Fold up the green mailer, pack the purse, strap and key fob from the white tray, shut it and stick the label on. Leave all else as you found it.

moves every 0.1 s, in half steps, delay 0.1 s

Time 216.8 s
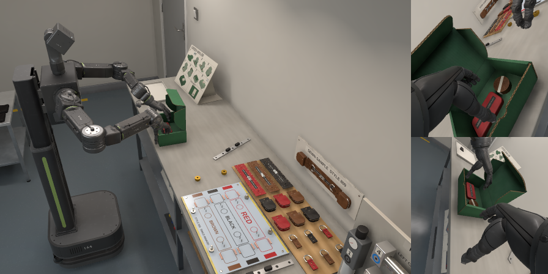C533 R444746628500600500530500595081t513490603i518589604m504590605r489590602l476588586e385699555 L439751685512599499401512510076t512505605i518416605m503417606r490416602l477416588e372707751

L438486629500494500500t500499500i500501500e421484604
L441490632501494503500t500497500i500503500m500502500r500502500l500502501e412488598
L448492636501492503500t500497501m500500499r500503500e409484589
L452494638501490504500t500492501i500504501m500502500r500506500l500504502e406482581
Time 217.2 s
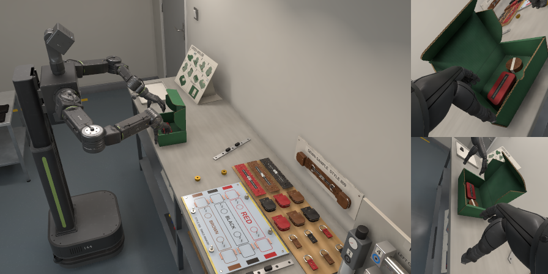C533 R444745628500600500530500595081t513490603i518589604m504590605r489590602l476588586e385699555 L429749706512599499401512507074t513504605i517418605m503417606r490416602l477417588e359705769

L455496639501488504500t500497500i500504500m500504500r500503500l500502501
L456496637501488504500t500499499i500504500m500505500r500504500l500504502
L456498637501490504500t500501499m500505500r500503500
L458498638501490504500t500498499i500502500m500504500
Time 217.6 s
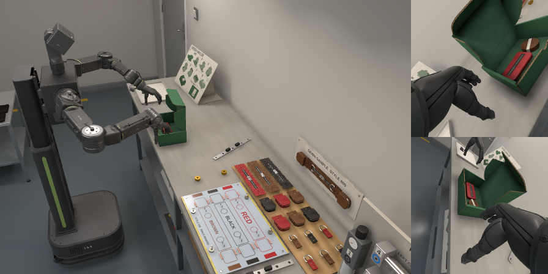C533 R444746628500600500530500595081t513490603i518589604m504590605r489590602l476588586e385699555 L422748728510599500401510501065t513500605i517423606m504421605r490421602l477421590e343702782

L456500637501490504500t500497500m500501500e401480541
L456502637501492504500t500492501i500505500m500502500
L456504637501492504500t500498500i501500500m500501500
L456506637499492504500t500501500i500499500
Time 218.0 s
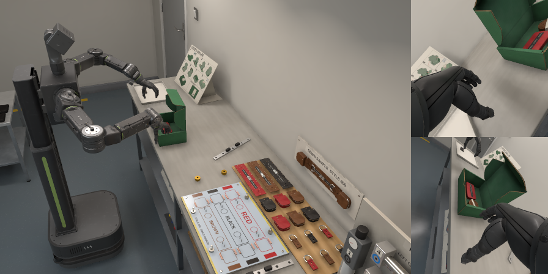C533 R444745628500600500530500595081t513490603i518589604m504590605r489590602l476588586e385699555 L416748751508600500400508496058t513495605i517426606m504424605r490423602l477422591e327700789

L456506637499492504500
L457506635501492504500
L457506635501492504500
L457506635501492504500
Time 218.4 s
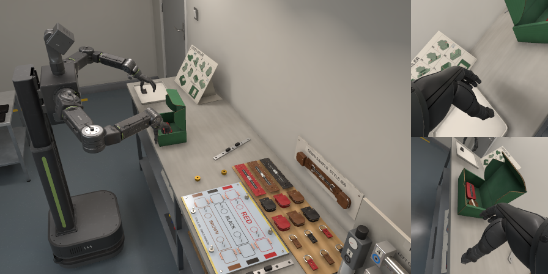C533 R444745628500600500530500595081t513490603i518589604m504590605r489590602l476588586e385699555 L409749773506600500400506492061t513497605i517424606m504424605r490423602l477422591e312698792

L457504635501492504500
L457504635501492504500
L457504635501492504500e474488501
L456506637501492504500
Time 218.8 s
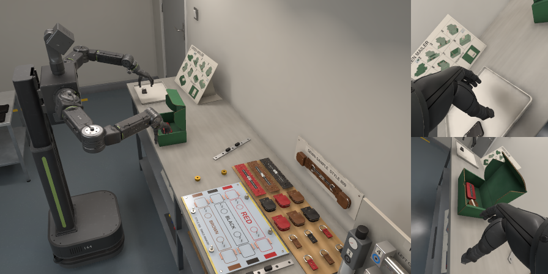C533 R444745629500600500530500595081t513490603i518589604m504590605r489590602l476588586e385699555 L402750795503600500401503487061t513497605i517424606m504424605r490423602l477422591e304697793

L456504637501492504500
L459504630501492504500
L470502591
L483500549
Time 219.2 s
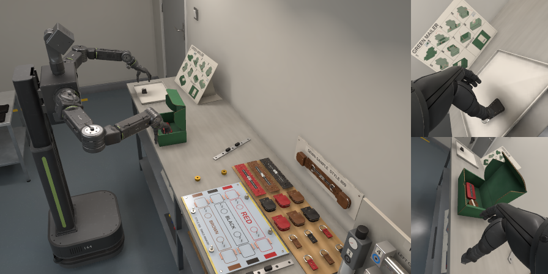C533 R444745629500600500530500595081t513490603i518589604m504590605r489590602l476588586e385699555 L395752817500600499401500483061t513497605i517424606m504424605r490423602l477422591e302696793

hold
hold
hold
hold
hold
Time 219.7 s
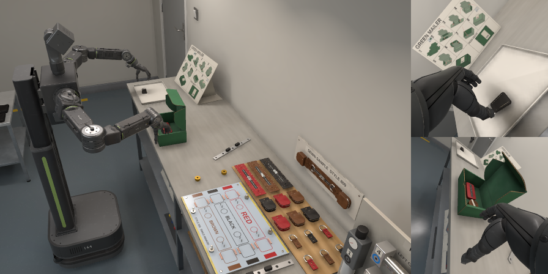C533 R444745629500600500530500595081t513490603i518589604m504590605r489590602l476588586e385699555 L394752821500600500402500482061t513497605i517424606m504424605r490423602l477422591e302696793

hold
L499500497
L499500496
hold
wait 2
